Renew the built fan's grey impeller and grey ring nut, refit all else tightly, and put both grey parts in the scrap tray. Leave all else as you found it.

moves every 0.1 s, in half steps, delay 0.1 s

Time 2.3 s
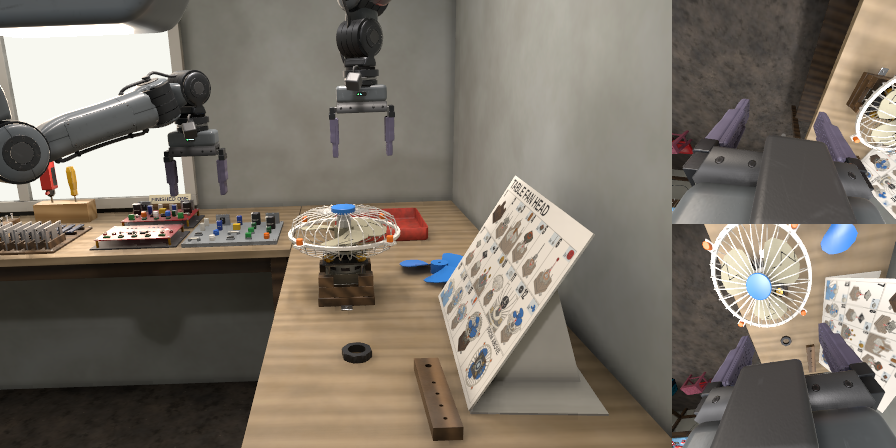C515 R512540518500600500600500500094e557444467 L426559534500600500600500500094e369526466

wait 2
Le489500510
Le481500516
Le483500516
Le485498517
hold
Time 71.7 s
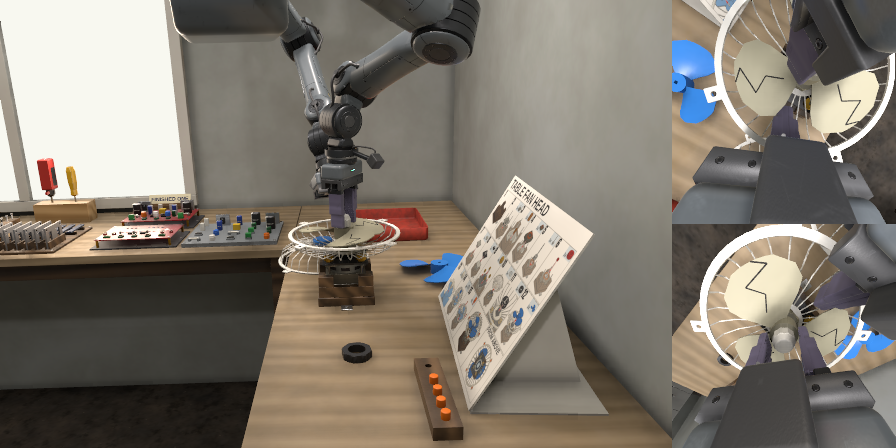C515 R502578532500600500568500573041e544484477 L502586549517587453406500467000e477477641

R500500500499618502500e499498502
R500500500498618499500e499498502
R500500500498618499500e498506499
R499500502500614500460e496514491
R500500500500596500500e499504496
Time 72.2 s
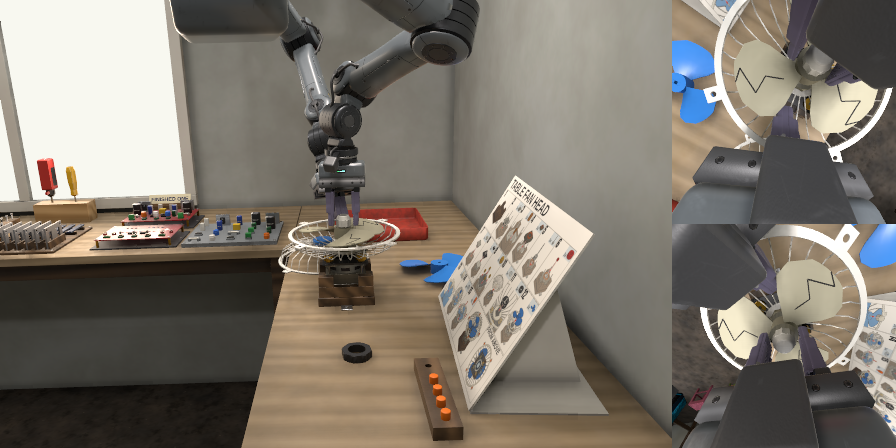C515 R502578532500600500596500471041e543486477 L502586550517587453406500467000e477477641

R499500498500572500500e500498500
R500500500500540500500
hold
hold
hold
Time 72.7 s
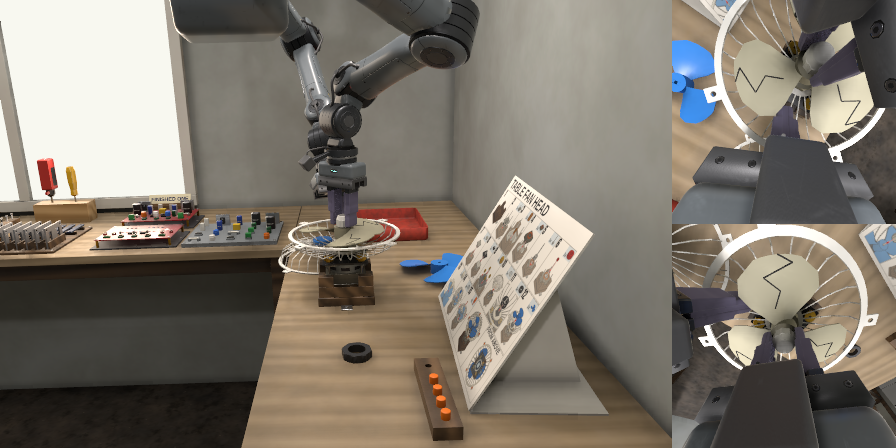C515 R501578532500600500574500433031e543486477 L502586549517587453406500467000e477477640

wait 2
R500500500500450500500
R500500500500402500500
R500500500500384500500e510460525
R500500500500382500500
R500500500500382500500
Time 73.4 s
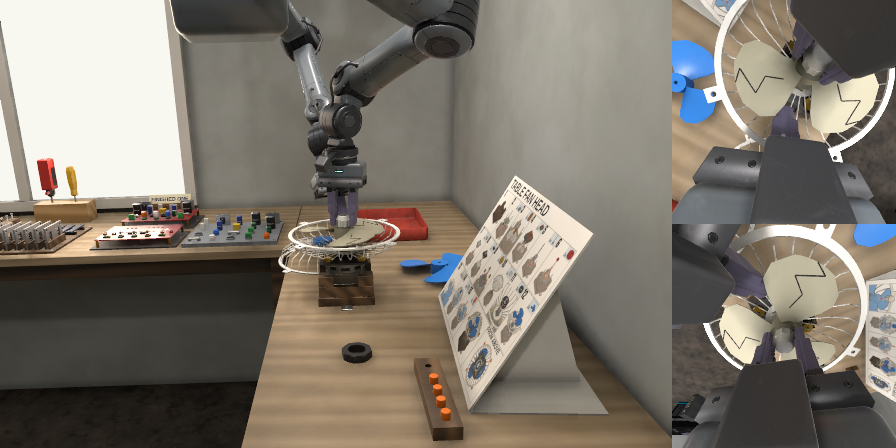C515 R502578532499600500600501496031e545478481 L502586549517587453406500467000e477477641

R500500500500382500500e503480513
R500500500500382500500e499498502
R500500500502382501500e501500498
R500500500502382501500e500498500
R500500500500382500500e499506498
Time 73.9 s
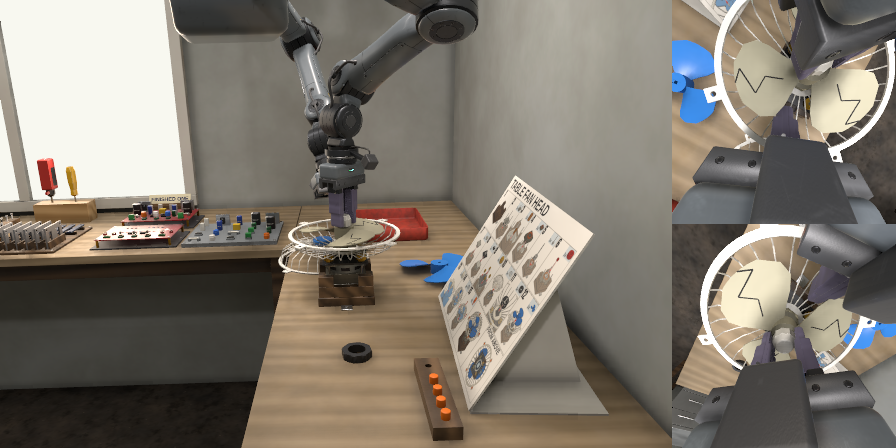C515 R502578532499600500547500588031e546475483 L502586549517587453406500467000e477477641

R500500500500382500500e499506498
R500500500502382501500e501494502
R500500500502382501500e501494502
R500500500500382500500e499500502
R498500499500382500500e500500500
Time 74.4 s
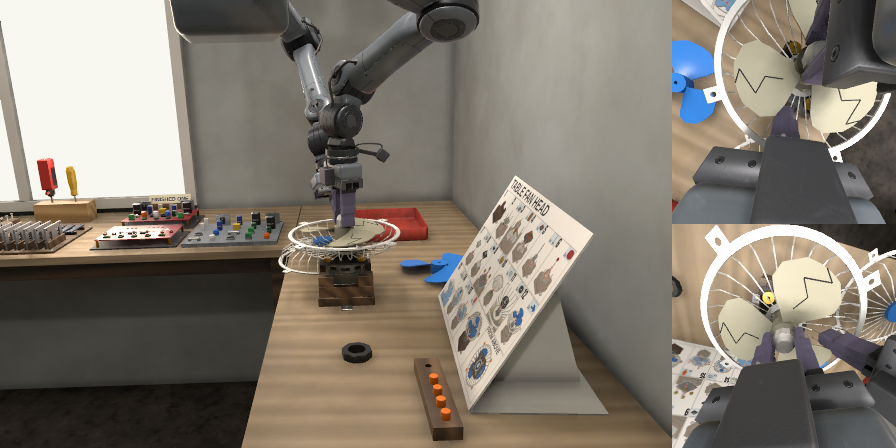C515 R502578532499600500441500581031e545475483 L502586549517587453406500467000e477477641

R500500500500382500500e502504494
R500500500500382500500e499506496
R500500500500382500500e500500500
R500500500500382500500e501502498
R500500500500382500500e502496501
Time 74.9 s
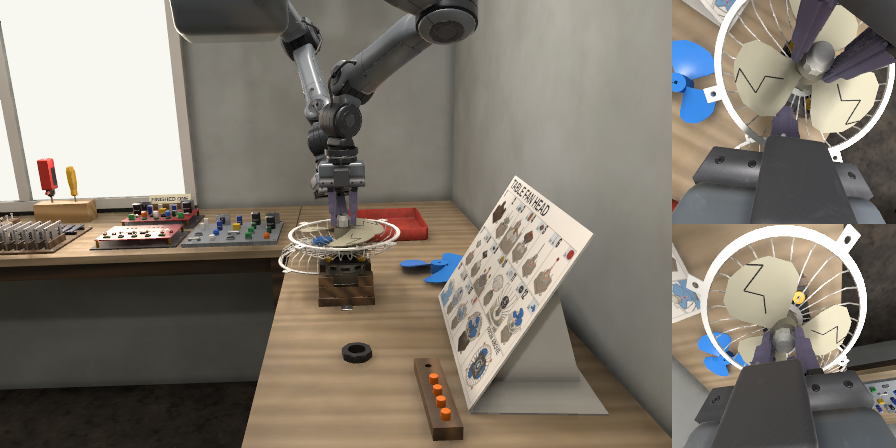C515 R502578532500600500401500483031e545476483 L502586550517587453406500467000e477477641

R500500500500382500500e501494502
R500500500500382500500e501502498
R500500500500382500500e501504496
R500500500500386500511e500500500
R500500500500404500500
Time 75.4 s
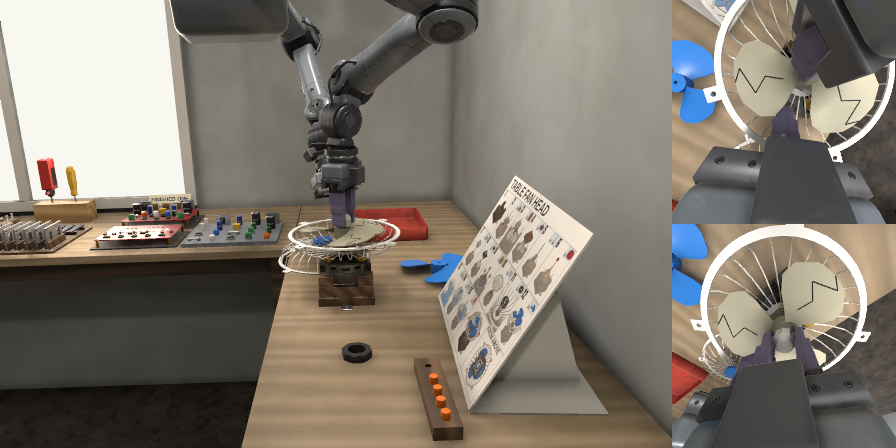C515 R502578532500600500472500404031e545476483 L502586549517587453406500467000e477477641

R500500500500428500500
R500500500500460500500
hold
hold
hold
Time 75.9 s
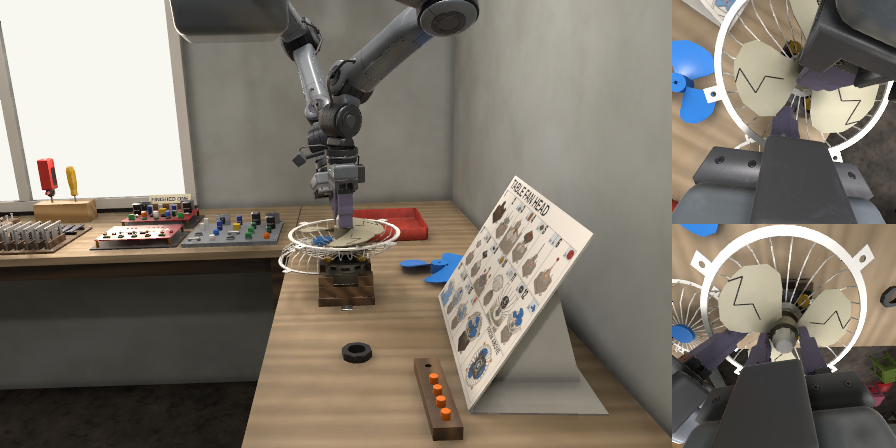C515 R501578532500600500516500401042e546473485 L502586549517587453406500467000e477477641

hold
R500500500500550500500
R500500500500600500500
R500500500500616500500
R500500500500616500500
R500500500500618500500
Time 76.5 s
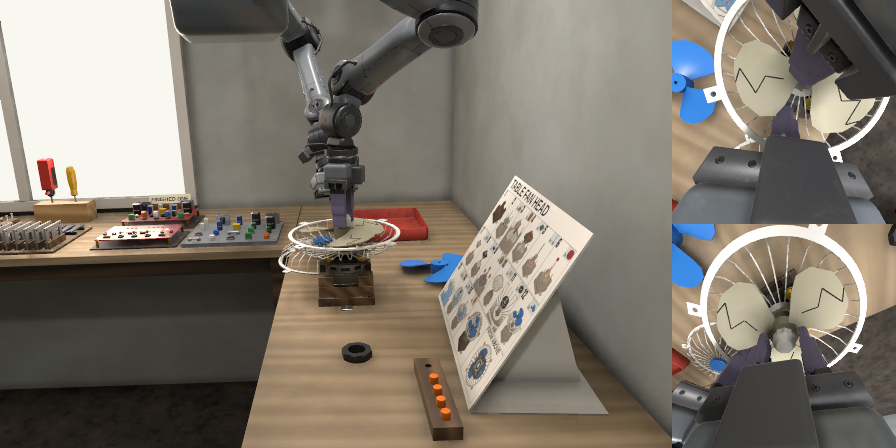C515 R501578532500600500449500414042e545481479 L502586549517587453406500467000e477477641

R500500500500618500500e495522486
R500500500500618500500e498512493
R500500500500618500500e498502499
R500500500500618500500e500500500
R502500501500616500500e498502501
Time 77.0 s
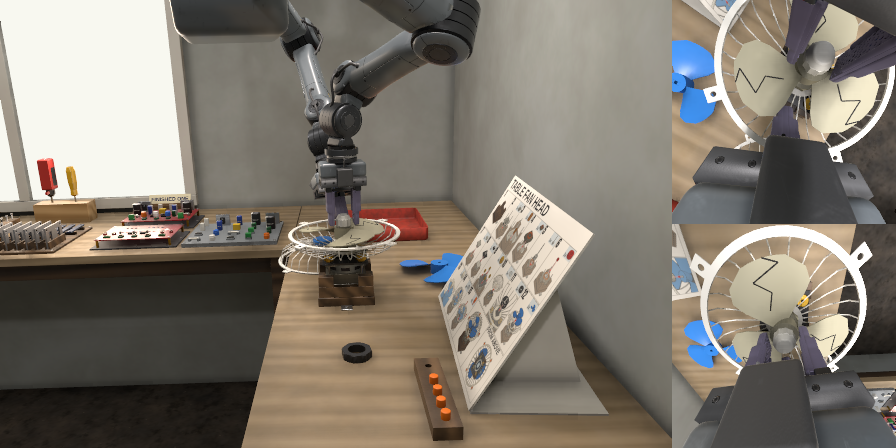C515 R501578532500600500400500509042e544484477 L502586550517587453406500467000e477477641

R500500500499618502500e501496502
R500500500500618500500e499498502
R500500500498618499500e498502501
R500500500500618500500e499500502
R500500500500618500500e499504498
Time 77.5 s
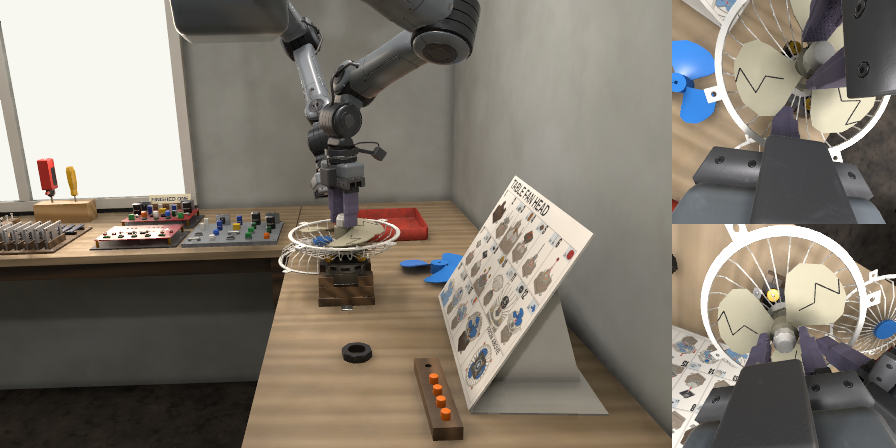C515 R502578532500600500464500593042e544484477 L502586550517587453406500467000e477477641

R500500500500618500500e500500500
R500500500500618500500e501496504
R500500500499618502500e499500502
R500500500499616502500e499498502
R500500500498618499500e498504499
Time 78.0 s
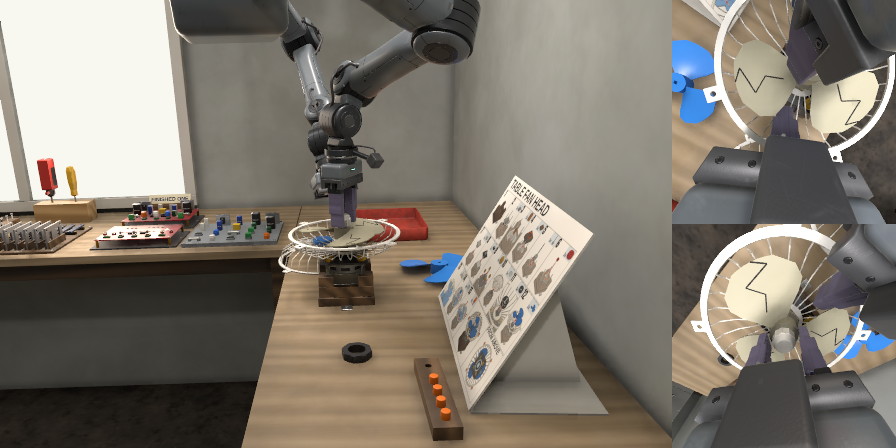C515 R502578532499600500568500573042e544484477 L502586549517587453406500467000e477477641

R500500500498618499500e498502501
R500500500500618500500e501494502
R500500500500618500500e501500498
R500500500500614500460
R500500500500596500460e498512493
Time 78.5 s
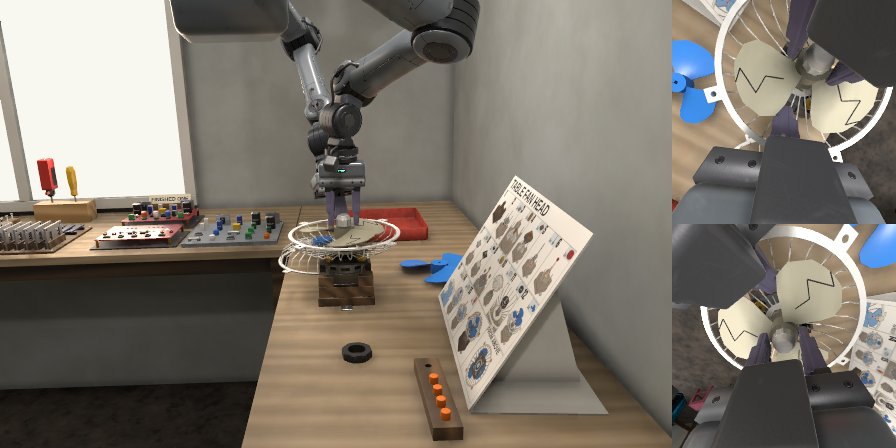C515 R502578532500600500596500472042e543486476 L502586550517587453406500467000e477477640

R500500500500572500460e501496502
R502500501500540500500
hold
R498500499500502500469
hold
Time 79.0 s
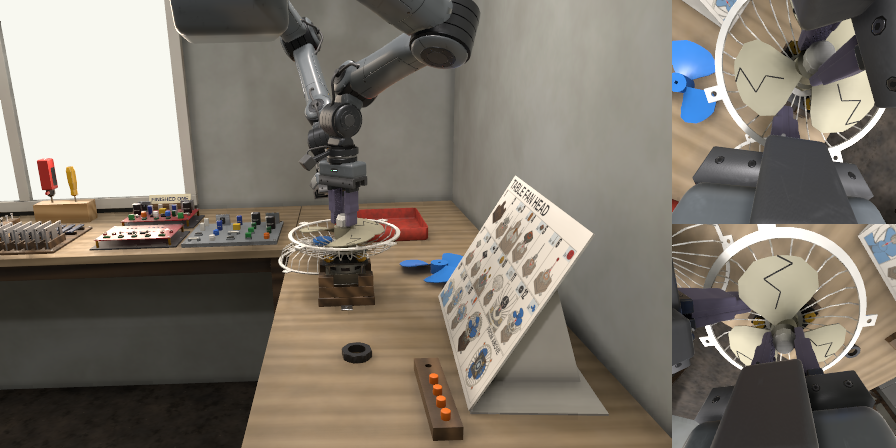C515 R502578532500600500574500433030e543486477 L502586550517587453406500467000e477477641

hold
hold
hold
R500500500499450502500e508480510
R500500500499400502500
R500500500500384500500
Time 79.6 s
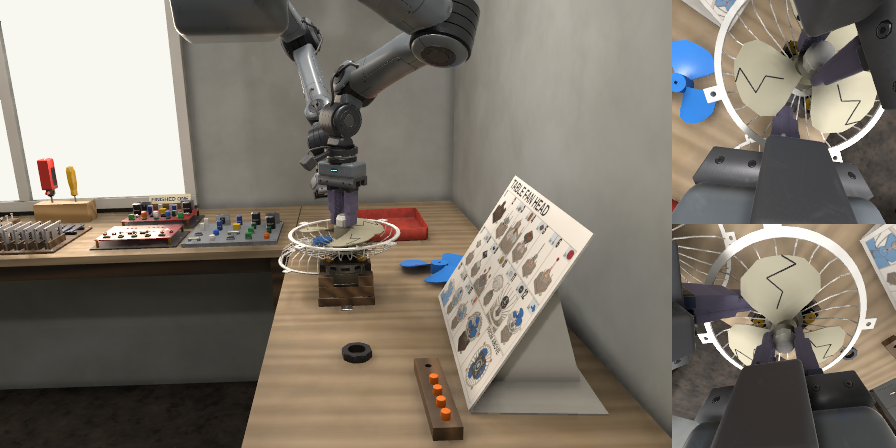C515 R502578532499600500589501454030e545482479 L502586549517587453406500467000e477477641

R498500499501384498500e506460526
R499500498500382500500
R501500498500382500500e501484511
R500500500500382500500e498504501
R500500500500382500500e499506498
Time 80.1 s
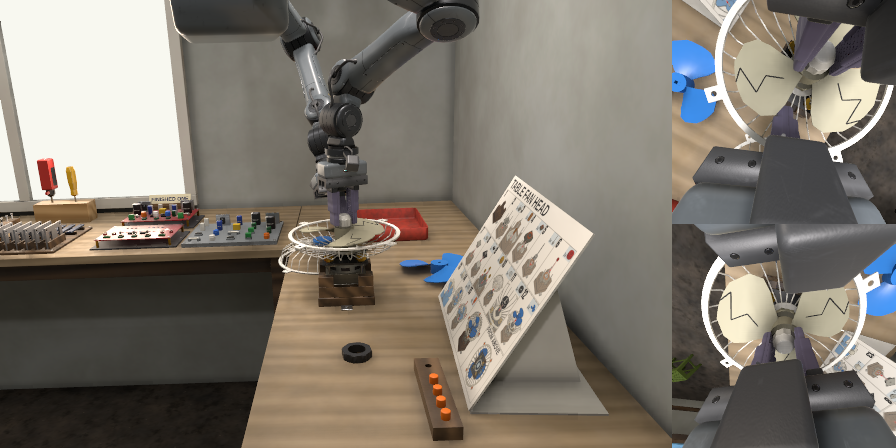C515 R501578532499600500581500559030e546476483 L502586550517587453406500467000e477477641

R500500500500382500500e499496504
R500500500500382500500e499498502
R500500500501382498500e500502500
R500500500502382499500e502498499
R502500501502382501500e501500498
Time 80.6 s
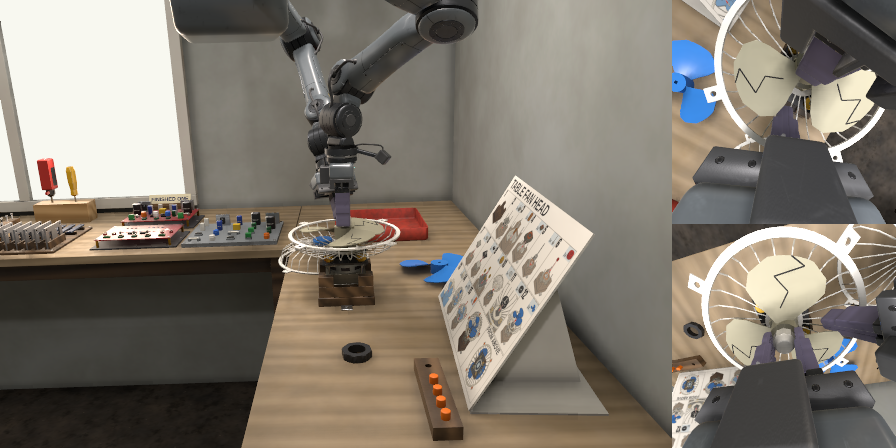C515 R501578532500600500482500598030e545475483 L502586549517587453406500467000e477477641

R502500501500382500500e499506496
R499500502502382501500e499498502
R500500500502382501500e502496501
R499500502502382501500e501500498
R499500502502382501500e500500500
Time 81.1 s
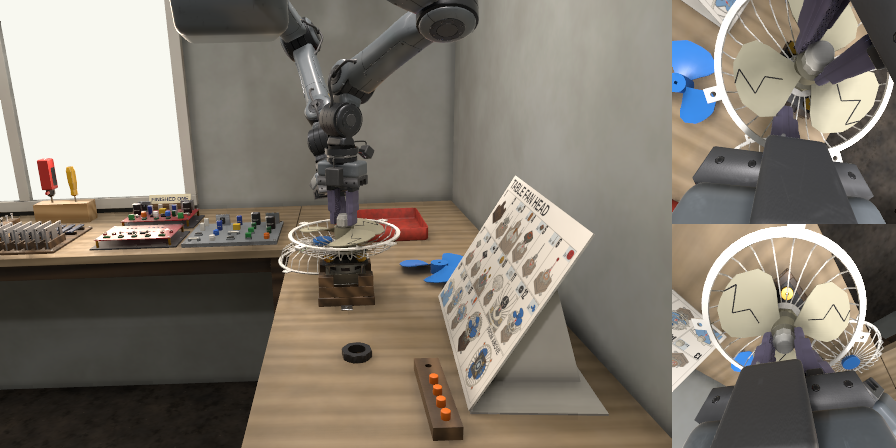C515 R502578532500600500404500527030e545475483 L502586549517587453406500467000e477477640

R499500502502382501500e501502498
R500500500502382501500e500500500
R500500500502382501500e502496501
R500500500500382500500e501502498
R498500499500382500500e499506496
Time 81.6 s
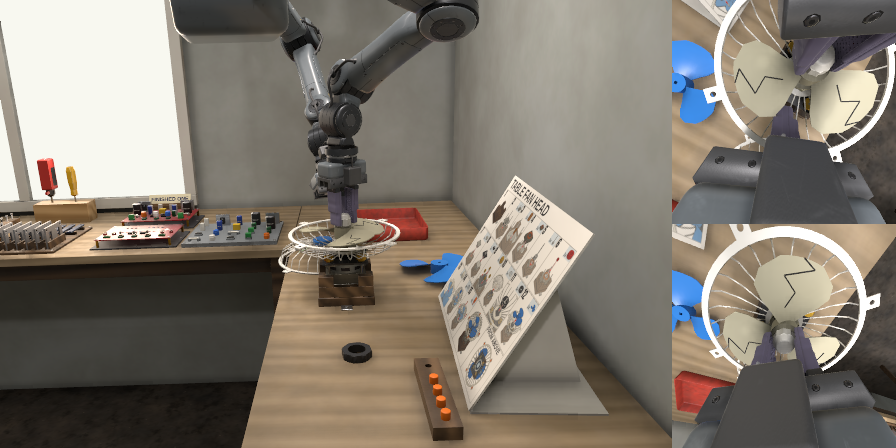C515 R502578532500600500434500425030e546475483 L502586549517587453406500467000e477477641

R498500499499386502511e500500500
R500500500499404502500
R498500499500428500500
R498500499500460500500
hold
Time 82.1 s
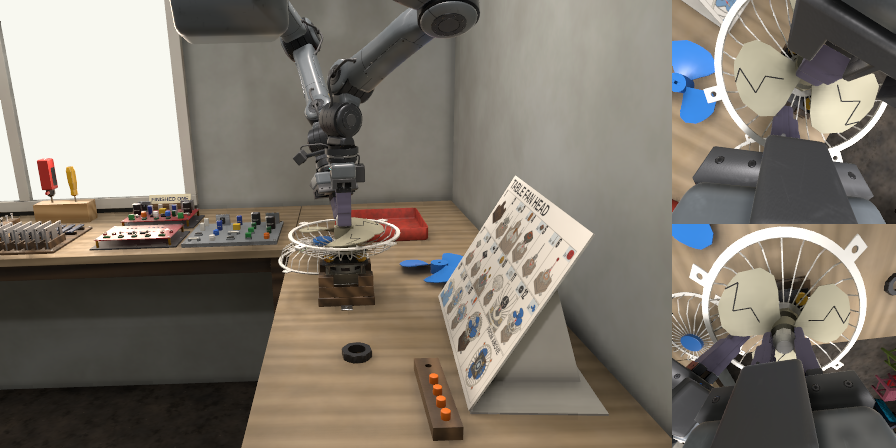C515 R502578532500600500514500401033e546472485 L502586549517587453406500467000e477477641

hold
hold
hold
hold
R500500500500550500500
R500500500500598500500
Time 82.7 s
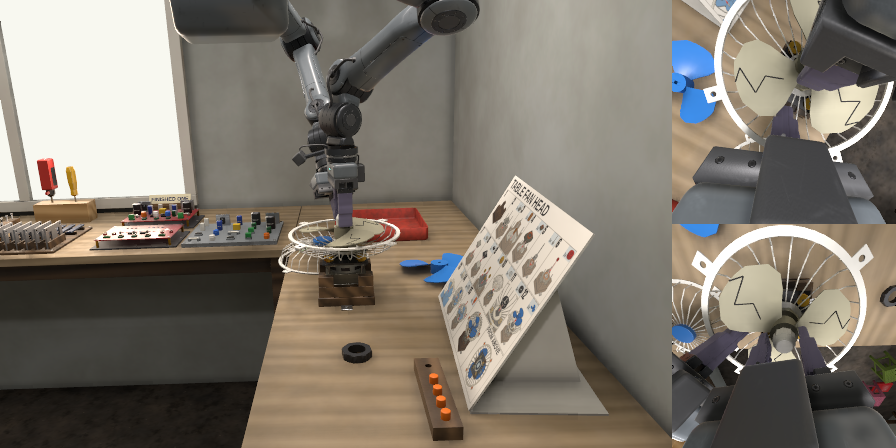C515 R501578532500600500501500400041e546474484 L502586550517587453406500467000e477477641

R500502500500616500500
R502502501500618500500
R500500500500618500500
R501500498500618500500e493522486
R500500500500618500500e496512493
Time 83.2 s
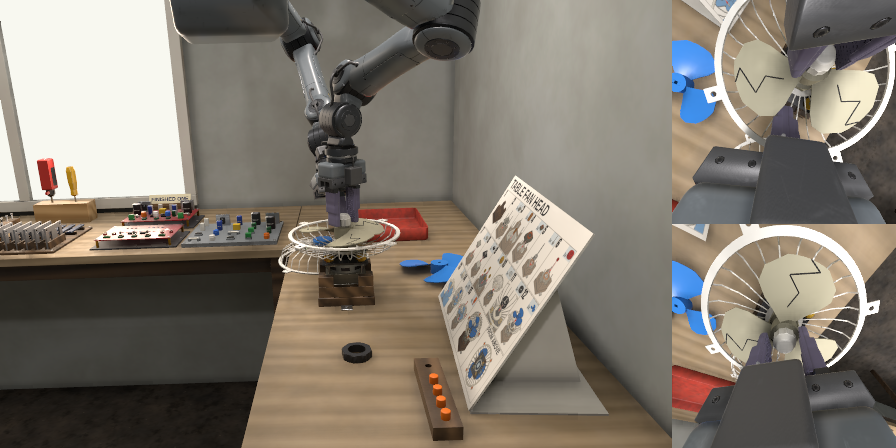C515 R501578532500600500411500455041e544483478 L502586549517587453406500467000e477477641

R500500500500618500500e498504499
R500500500500618500500e500500500
R500500500500616500500e500502500
R500500500499618502500e499500502
R500500500499618502500e499498502
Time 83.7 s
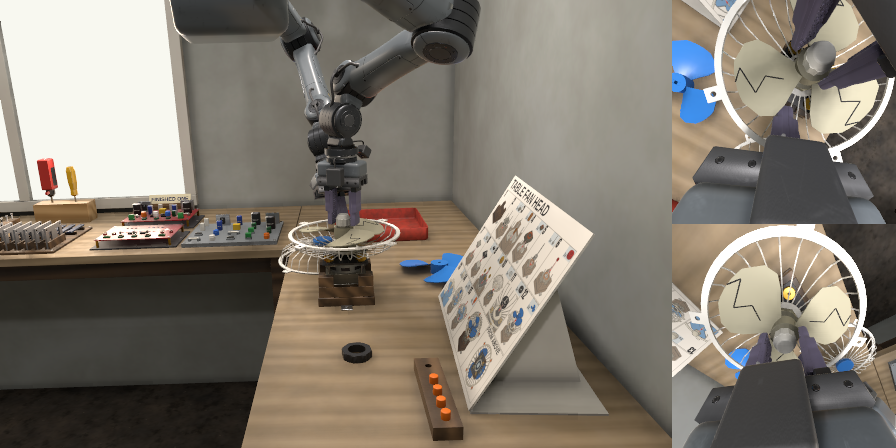C515 R501578532499600500420499560041e544484477 L502586549517587453406500467000e477477641

R502500501498618499500e499498502
R500500500498618499500e499498504
R498500501500618500500e498504499
R500500500500618500500e500500500
R501500498500618500500e499504498
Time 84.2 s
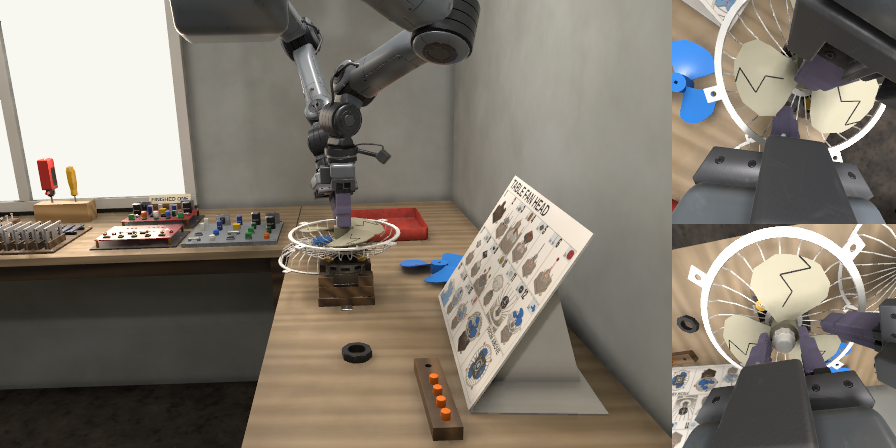C515 R501578532499600500519500598041e544484477 L502586549517587453406500467000e477477641

R500498500500618500500e500500500
R500500500500618500500e501494504
R500500500500618500500e499500502
R500500500499618502500e499500502
R500500500499618502500e498502499
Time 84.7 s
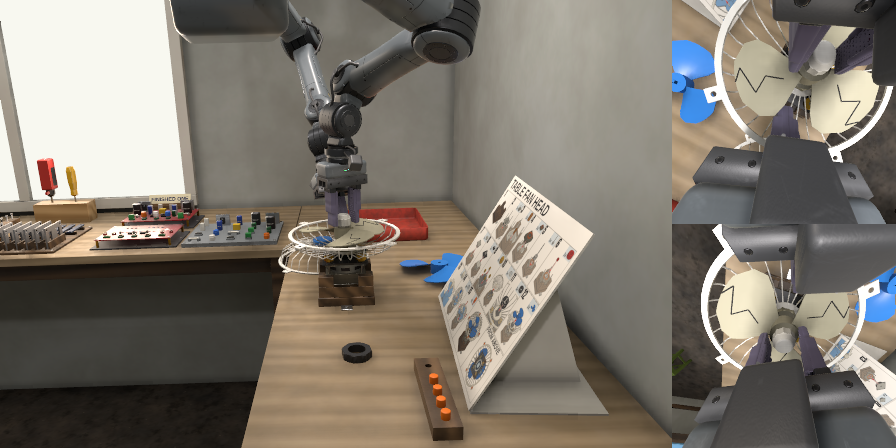C515 R501578532500600500597500526041e544484477 L502586549517587453406500467000e477477641

R502500501498618499500e498502499
R500500500498614499460
R498500499500596500500e494518490
R498500499500572500500e502496501
R502500501500540500500
